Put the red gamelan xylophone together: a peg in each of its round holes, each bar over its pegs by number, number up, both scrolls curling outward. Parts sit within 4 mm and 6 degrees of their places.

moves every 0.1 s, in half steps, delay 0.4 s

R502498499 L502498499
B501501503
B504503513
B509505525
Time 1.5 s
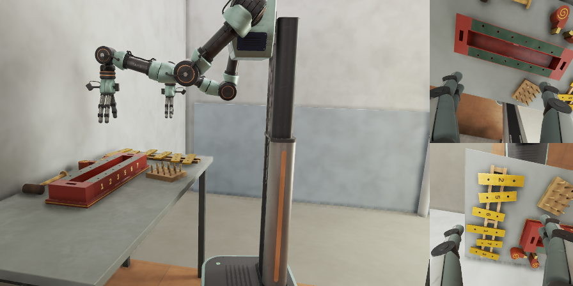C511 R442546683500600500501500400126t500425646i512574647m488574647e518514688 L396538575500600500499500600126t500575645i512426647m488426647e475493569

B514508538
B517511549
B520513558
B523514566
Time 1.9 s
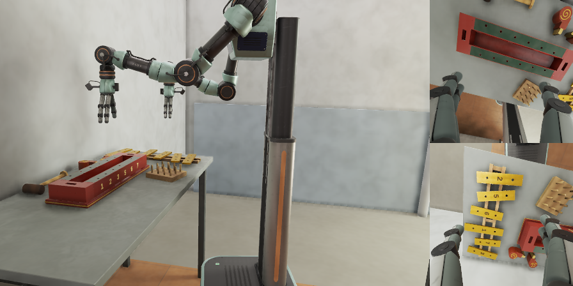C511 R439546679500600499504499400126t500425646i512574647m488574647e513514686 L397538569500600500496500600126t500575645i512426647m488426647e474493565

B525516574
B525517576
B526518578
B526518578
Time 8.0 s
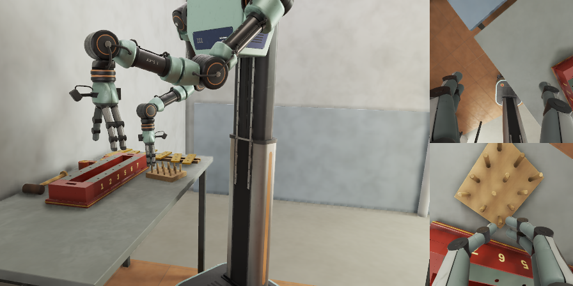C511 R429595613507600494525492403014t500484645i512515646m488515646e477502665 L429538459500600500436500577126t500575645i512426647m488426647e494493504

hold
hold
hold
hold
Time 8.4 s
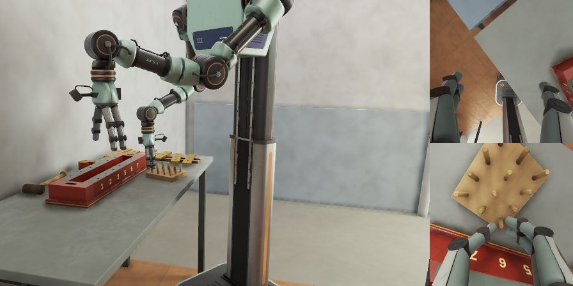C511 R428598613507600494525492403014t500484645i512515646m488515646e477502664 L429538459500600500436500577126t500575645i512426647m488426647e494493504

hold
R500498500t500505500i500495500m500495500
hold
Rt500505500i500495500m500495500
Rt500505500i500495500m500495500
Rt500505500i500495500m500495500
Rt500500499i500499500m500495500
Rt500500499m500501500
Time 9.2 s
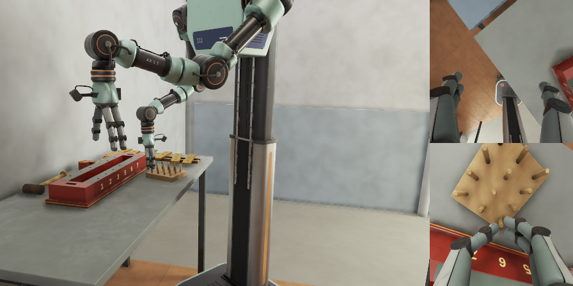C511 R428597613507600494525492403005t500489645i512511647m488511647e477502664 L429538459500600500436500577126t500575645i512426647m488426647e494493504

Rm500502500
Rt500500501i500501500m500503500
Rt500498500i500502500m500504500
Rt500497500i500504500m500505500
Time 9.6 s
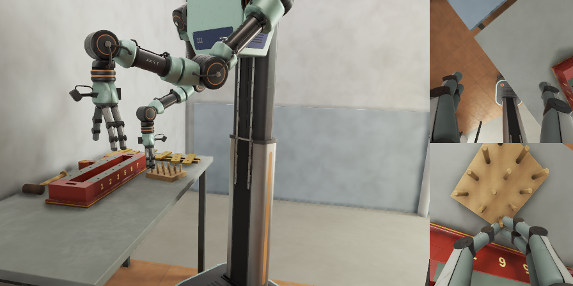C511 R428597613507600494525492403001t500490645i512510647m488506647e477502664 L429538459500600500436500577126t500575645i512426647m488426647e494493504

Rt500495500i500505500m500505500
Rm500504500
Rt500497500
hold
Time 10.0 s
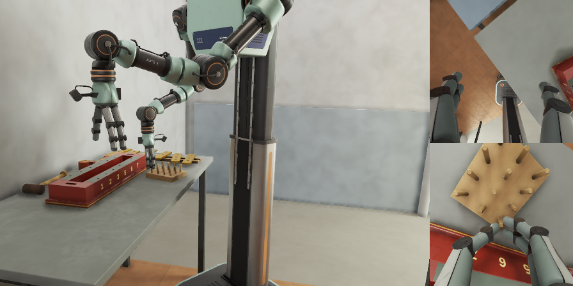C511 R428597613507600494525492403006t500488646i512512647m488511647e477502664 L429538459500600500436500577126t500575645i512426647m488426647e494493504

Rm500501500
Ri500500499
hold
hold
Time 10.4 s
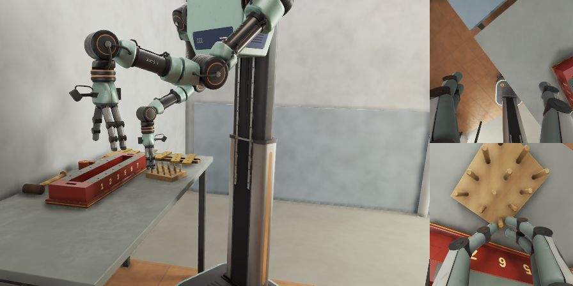C511 R428597613507600494525492403014t500484646i512515647m488514647e477502664 L429538459500600500436500577126t500575645i512426647m488426647e494493504

hold
hold
hold
hold
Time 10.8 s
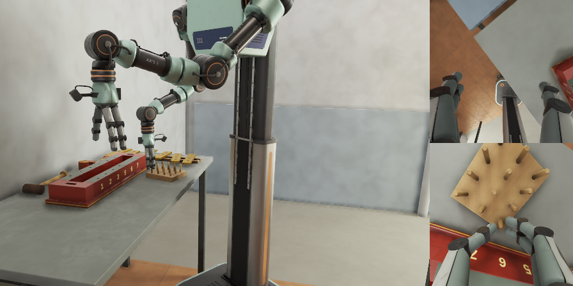C511 R428597613507600494525492403014t500484646i512515646m488515647e477502664 L429538459500600500436500577126t500575645i512426647m488426647e494493504

R501498502t500505500i500497500m500496500
Ri500496500m500495500
Rt500506500i500496500m500495500
Rt500506500i500496500m500495500
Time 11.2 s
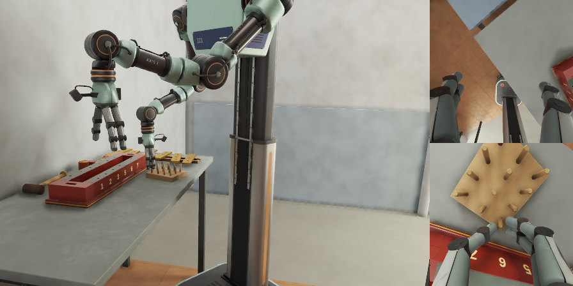C511 R428597613507600494525492403014t500484646i512515646m488515647e477502664 L429538459500600500436500577126t500575645i512426647m488426647e494493504

Rt500505500i500496500m500495500
Rt500502500i500495500m500495500
Rt500503498i500498499m500499499
Rt500506497i500496498m500498498
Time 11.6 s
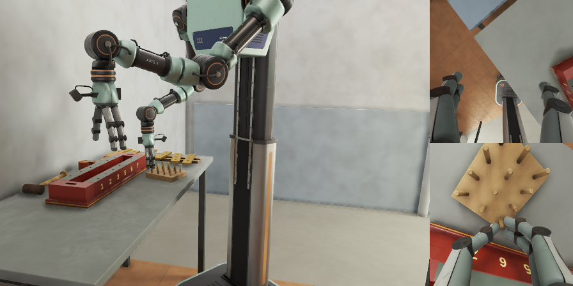C511 R428597613507600494525492403003t500490646i512511646m488510647e477502664 L429538459500600500436500577126t500575645i512426647m488426647e494493504

Rt500509496i500495497m500497498
Rt500507496i500494497
Rt500506497i500492497m500497499
hold
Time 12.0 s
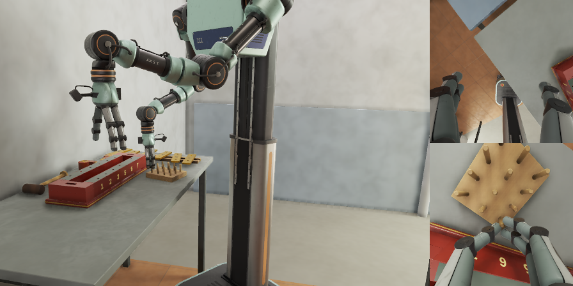C511 R428597613507600494525492403000t500492645i512511647m488506646e477502664 L429538459500600500436500577126t500575645i512426647m488426647e494493504

hold
Rt500510496i500489496m500495498
R502496501t500514493i500486494m500492496
R502482501m500492496
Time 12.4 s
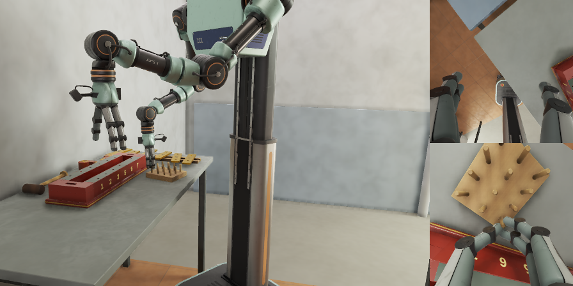C511 R428597613507600494525492403000t500494645i512511646m488504645e477502664 L429538459500600500436500577126t500575645i512426647m488426647e494493504

R502466501500502500500i500485493
R502456501500510500500
R502454501500520500500
R501444498500534500500
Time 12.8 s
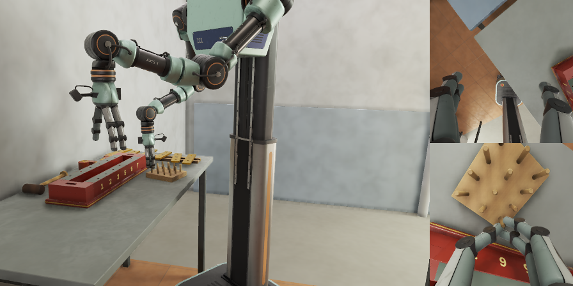C511 R428596613507600494525492403000t500495644i512511646m488502644e477502665 L429538459500600500436500577126t500575645i512426647m488426647e494493504

R499436498500546500500
R489436488500552500500
R479442479500554500500
R469454472500554500500
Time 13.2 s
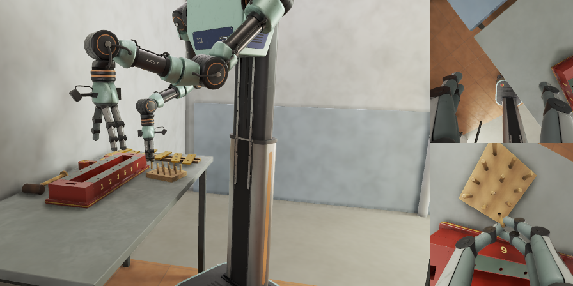C511 R428586613506600493510492401000t500495644i512510646m488502644e474497671 L429538459500600500436500577126t500575645i512426647m488426647e494493504

R466466467500554500500
R467476465500554500500
R466482467500554500500
R464486466500554500500
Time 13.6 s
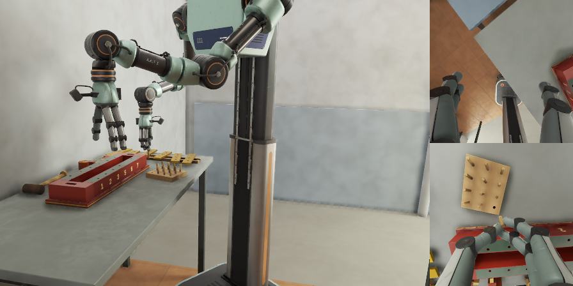C511 R423574609503600491472492404000t500495644i512510646m488502644e468493675 L429538460500600500436500577126t500575645i512426647m488426647e494493504

R461490463499554502500
R458492458499554502500
R455494455500554500500
R452496452500554500500
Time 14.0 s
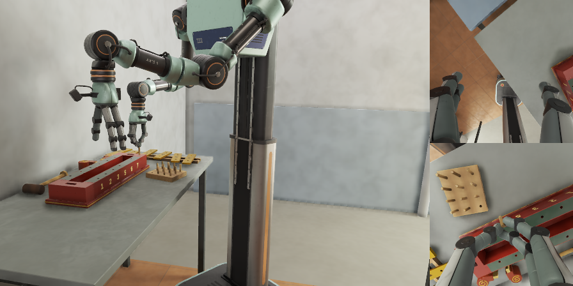C511 R415570602500600491436493423000t500495644i512510646m488502644e464499669 L429538459500600500436500577126t500575645i512426647m488426647e494493504

R448498451500554500500
R446498450499554502500
R446496450499554502500
R448496449500554500500
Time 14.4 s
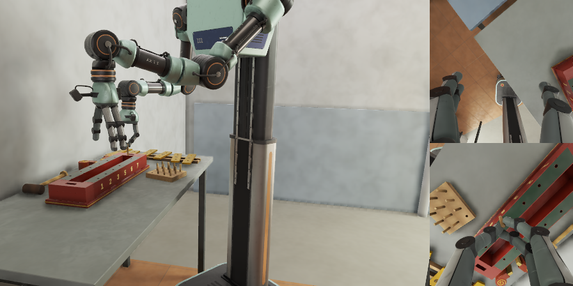C511 R405569592496600492411493455000t500495644i512510646m488502644e462507656 L429538459500600500436500577126t500575645i512426647m488426647e494493504

R448498449502554501500
R448498451501554502500
R446498449499554502500
R446496449499554502500t500512494i500484493
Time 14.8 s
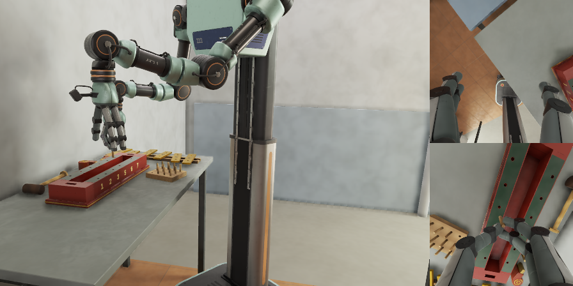C511 R392569582493600494400493494000t500495644i512510646m488502644e456512639 L429538459500600500436500577126t500575645i512426647m488426647e494493504

R448496451499554502500
R451500456500554500500
R456502460500552500500
R462502466499550502500
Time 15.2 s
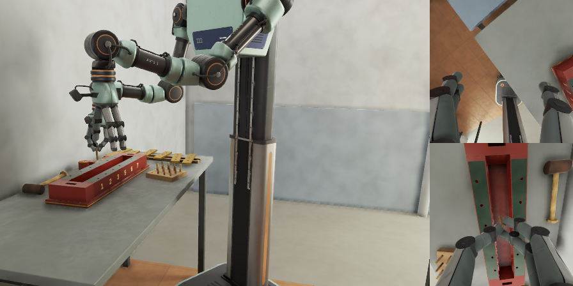C511 R380569571491600498406492534000t500495644i512510646m488502644e448513622 L429538459500600500436500577126t500575645i512426647m488426647e494493504

R469506470499548502500
R471516472499532502500
R473526473499514502500
R484528483
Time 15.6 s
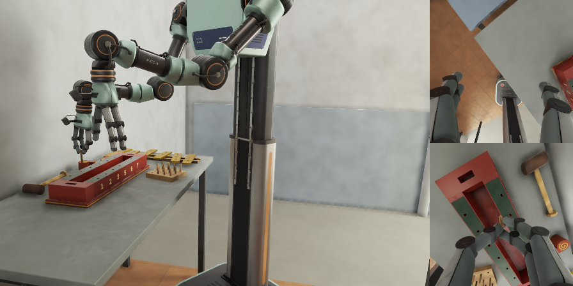C511 R370570562491600501426493567000t500495644i512510646m488502644e439510609 L429538459500600500436500577126t500575645i512426647m488426647e494493504

R495522494 L502498501
R501516502
R505510504
R505508504
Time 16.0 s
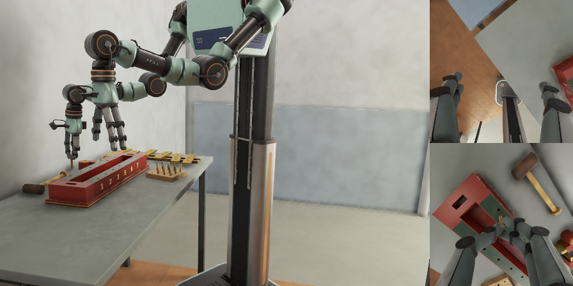C511 R364575556491600503437492577000t500495644i512510646m488502644e434506602 L429538459500600500436500577126t500575645i512426647m488426647e494493504

R505506504
hold
R502500501
hold
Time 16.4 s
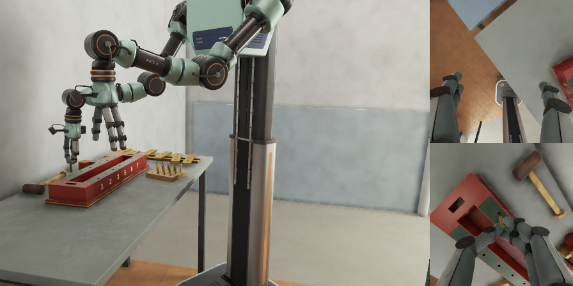C511 R365578557491600502437492577000t500495644i512510646m488502644e434506602 L429538459500600500436500577126t500575645i512426647m488426647e494493504

R502498501
Ri500483492
hold
hold
hold
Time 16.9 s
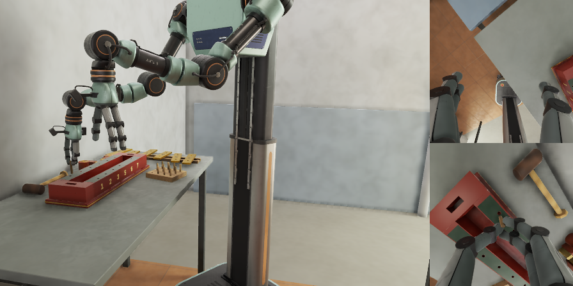C511 R365579557490600502437492577000t500495644i512510646m488502644e434506602 L429538459500600500436500577126t500575645i512426647m488426647e494493504

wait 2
R501500496501500502500
R500504492503500503500
R500506492503500503500
R501506496503500503500
R501506498
R502504501
R503506503
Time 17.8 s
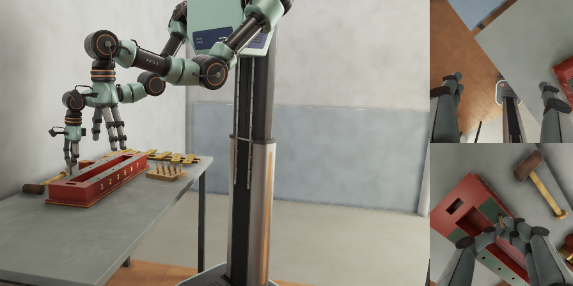C511 R364580556489599504437490577000t500495644i512510646m488502644e434505600 L429538459500600500436500577126t500575645i512426647m488426647e494493504

R503510503
hold
R505508504
hold
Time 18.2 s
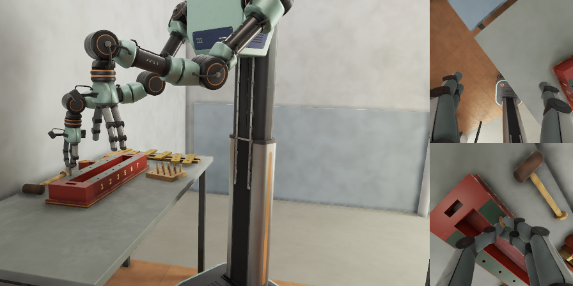C511 R364581555488599505437489577000t500495644i512510646m488502644e434505599 L430538459500600500436500577126t500575645i512426647m488426647e494493504

Rt500511495i500483492
hold
hold
hold
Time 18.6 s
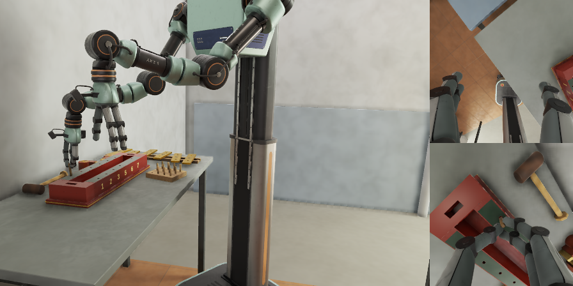C511 R364582555488599505437488577000t500495644i512510646m488502644e434505598 L430538459500600500436500577126t500575645i512426647m488426647e494493504

R503502505
R503498503
R501494502
R502490501
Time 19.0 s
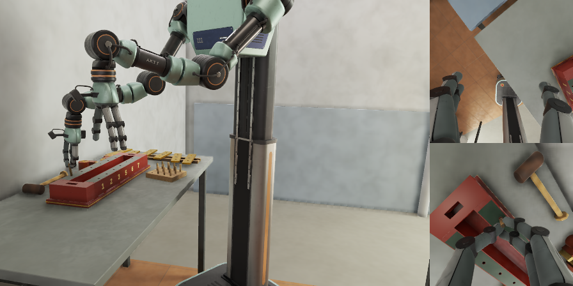C511 R364582555488599505437489577000t500495644i512510646m488502644e434505598 L430538459500600500436500577126t500575645i512426647m488426647e494493504

R503486503
R507488504
R507492504
hold
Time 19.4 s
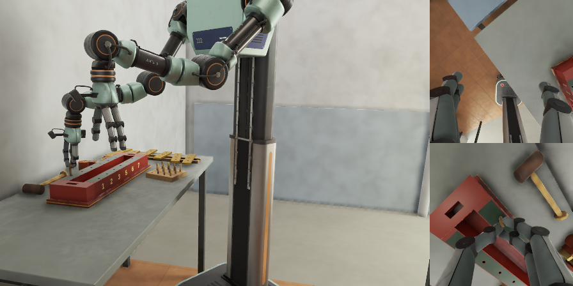C511 R364581555488599505437489577000t500494645i512510646m488502644e434505599 L429538459500600500436500577126t500575645i512426647m488426647e494493504

hold
hold
hold
hold
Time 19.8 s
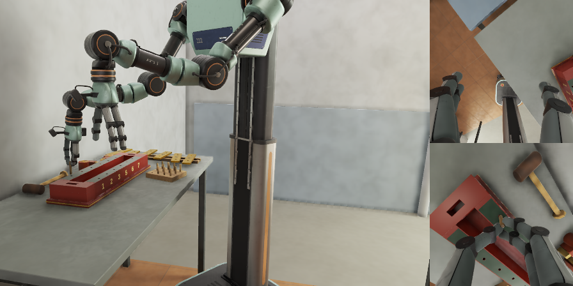C511 R365579555488599505437489577000t500494645i512510646m488501644e435506600 L430538459500600500436500577126t500575645i512426647m488426647e494493504

R504496501
hold
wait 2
R501502502499500498500
R503506505497500495500
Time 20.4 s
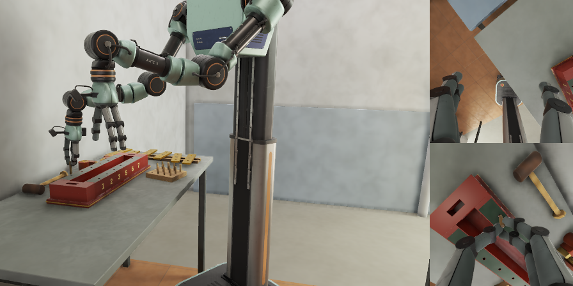C511 R365579555488599505437489577000t500494645i512510646m488501644e435506600 L429538459500600500436500577126t500575645i512426647m488426647e494493504

R501506504
R501506502
R502506501
R502504501
R504504501
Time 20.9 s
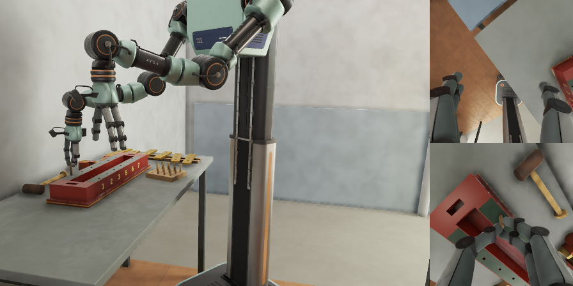C511 R365580556490599504437491577000t500494645i512510646m488501644e434505600 L429538459500600500436500577126t500575645i512426647m488426647e494493504

R504508501
hold
hold
hold
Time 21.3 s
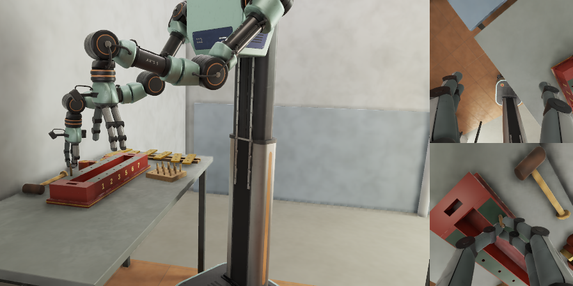C511 R365582556490599504437491577000t500494645i512510646m488501644e433505600 L430538459500600500436500577126t500575645i512426647m488426647e494493504

R503502503t500506497i500491496m500497498
R501500502t500499500i500499500m500499500
R501500502t500499500i500501500m500502500
Rt500498500i500503500m500503500
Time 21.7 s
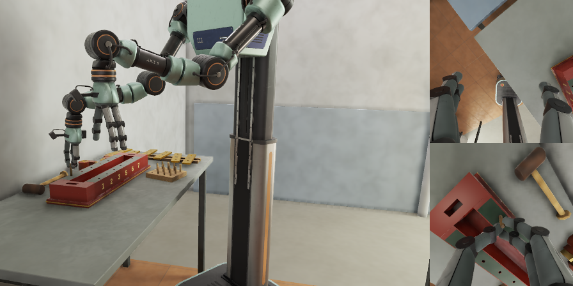C511 R365582556490599504437491577000t500494645i512510646m488501644e433505599 L430538459500600500436500577126t500575645i512426647m488426647e494493504

Rt500497500i500504500m500504500
R504498501t500492500i500506500m500508501
R504494501t500492500m500508501
R504488501498500499500t500495500i500501500m500507501
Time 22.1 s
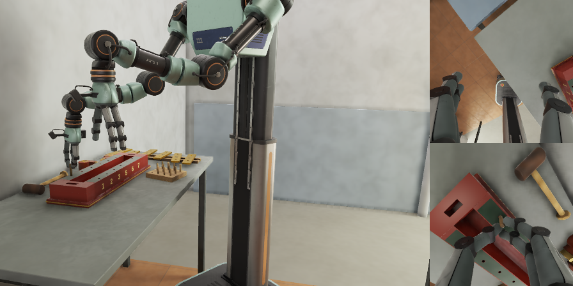C511 R365582556490599504437491577000t500492645i512512646m488503644e433505599 L429538459500600500436500577126t500575645i512426647m488426647e494493504

R503476503495500496500i500498500m500505501
R501466504492498493500m500503501
R494470507487498488500m500502501
R486482511484500485500
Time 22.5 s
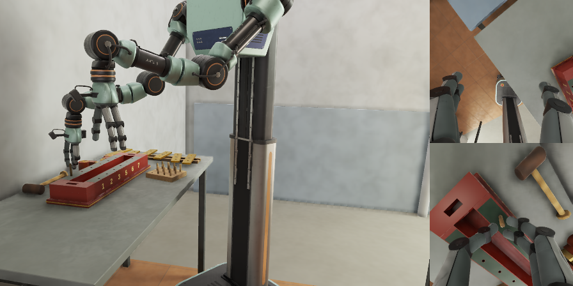C511 R365581556491600503437491577012t500484645i512517646m488511645e434505600 L429538459500600500436500577126t500575645i512426647m488426647e494493504

R481492513482500484500
R480500513481498486500
R487504509486500490500
R496506505493500494500
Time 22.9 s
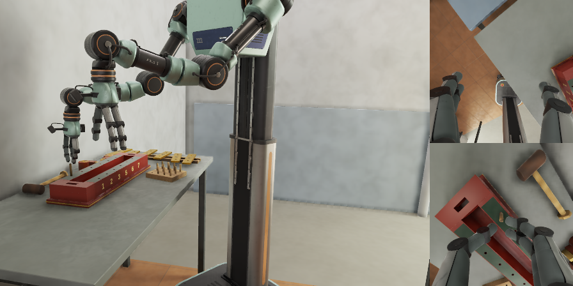C511 R364576557498600495436503577013t500484645i512515646m488514646e430504604 L430538459500600500436500577126t500575645i512426647m488426647e494493504

R501508502
R504508501
R506510502
R508512502
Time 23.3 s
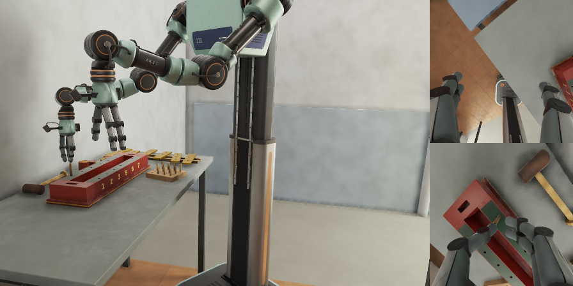C511 R360577559507599485437516576013t500484645i512515646m488514646e424501607 L429538459500600500436500577126t500575645i512426647m488426647e494493504

R508518502t500499501
R507522504502500499500
Rt500498502
hold
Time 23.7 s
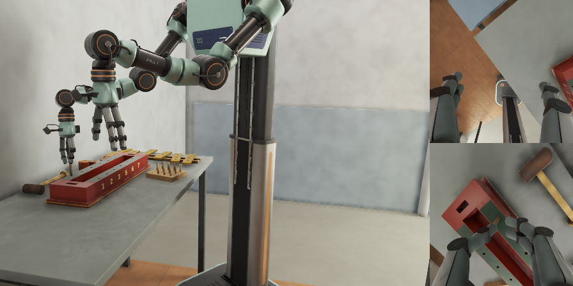C511 R361579558506599484436516575012t500485644i512515646m488514646e424501606 L430538459500600500436500577126t500575645i512426647m488426647e494493504

hold
Rt500497503
R506518508
R508524509t500496503
